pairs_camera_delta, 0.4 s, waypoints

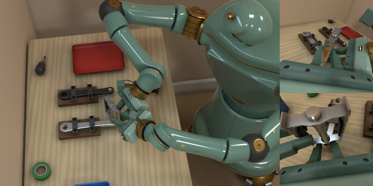R -81 88 1624, -59 71 38, -51 -70 50, 27. L -77 81 1556, -70 -25 66, 64 -64 43, 22. Camera 2216, -2 -58 -81

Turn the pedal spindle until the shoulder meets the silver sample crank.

R: position x=-6 y=-4 z=+4 rotation rx=-0.5 ry=-21.5 rz=-31.3 | L: position x=+18 y=-16 z=+9 rotation rx=-0.4 ry=-7.3 rz=-10.6 grip=-3
